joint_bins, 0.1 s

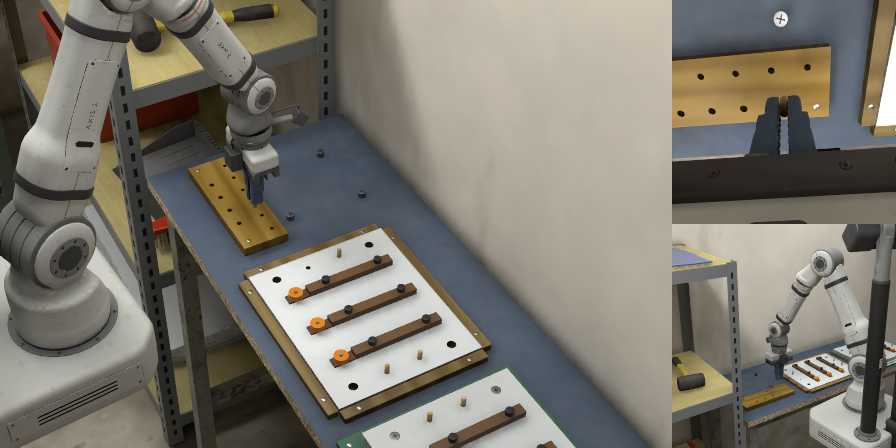R joints -13 22 128 0 30 18, 452 95 84, 0 0 -100, -8 -100 0, 6. Torso joints 544. Base. Camera -238 -1203 1344, 41 62 -67, 84 -55 0

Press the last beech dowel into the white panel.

142 129 128 128 128 114 1 128 128 128 128
